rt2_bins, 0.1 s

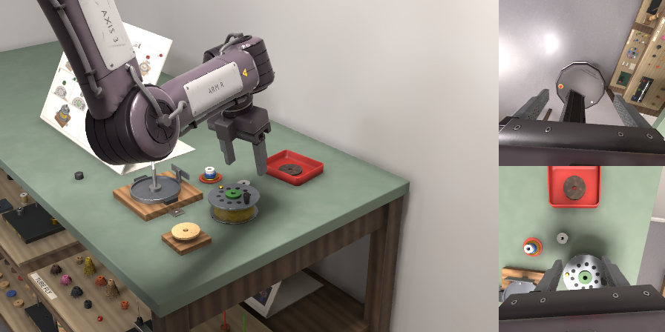R 266 -566 88, 9 -19 -98, -89 -45 0, 66. L 272 142 191, 0 0 -100, 42 -91 0, 110. Base. Camera -707 -124 623, 81 -37 -45, -43 -90 -2

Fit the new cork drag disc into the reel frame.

0 119 145 128 130 129 134 102 128 128 128 128 128 128 0 128 128 128
